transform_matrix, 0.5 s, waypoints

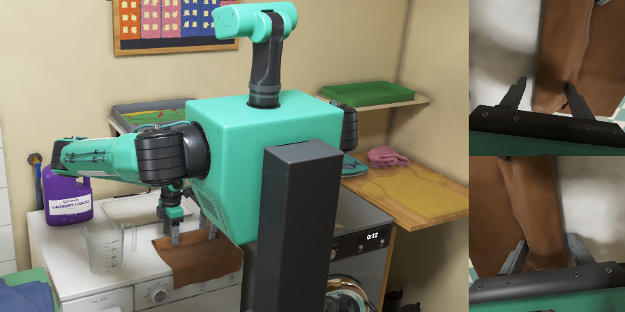R 502 -97 18, 0 11 -99, 100 -1 0, 68. L 510 36 25, -1 0 -100, -100 2 1, 67. Base. Camera -1005 691 991, 80 -47 -38, -49 -87 5
right matrix: 0.006 1.000 0.004 0.502 0.994 -0.006 0.113 -0.097 0.113 0.003 -0.994 0.018; gripper: 0.068
left matrix: -0.023 -1.000 -0.008 0.510 -1.000 0.023 0.001 0.036 -0.001 0.008 -1.000 0.025; gripper: 0.067
base: 0.000 0.000 0.000

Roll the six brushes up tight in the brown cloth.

right matrix: 0.006 1.000 0.004 0.503 0.994 -0.006 0.113 -0.097 0.113 0.003 -0.994 0.018
left matrix: -0.023 -1.000 0.015 0.505 -1.000 0.023 0.000 0.036 0.000 -0.015 -1.000 0.028; gripper: 0.075
base: 0.000 0.000 0.001
